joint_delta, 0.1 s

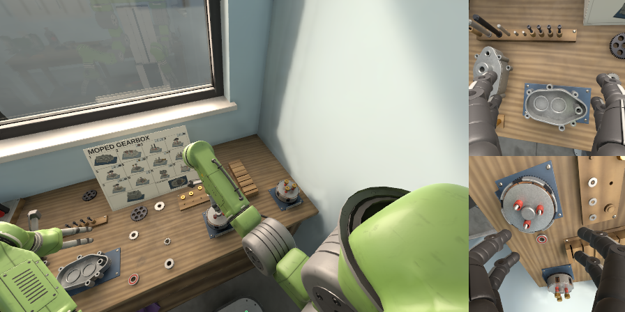R joints -15 -14 83 41 101 156 139, 479 -143 141, -7 -22 -97, 96 -28 0, 87, tips 18 -55 147, 18 49 147, -18 48 146, -18 -49 147. L joints 26 -26 78 66 145 113 -152, 512 393 165, 40 15 -91, 3 -99 -15, 126, tips 18 74 147, 18 -74 147, -18 -74 147, -18 74 147. Torso joints 785. Base. Camera 107 -32 773, 64 -28 -72, -41 -91 0

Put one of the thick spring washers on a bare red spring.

R507549467488543458504482t500508500i500488491m500487488r500512490 L500500503500498503498500 T498 B500500500
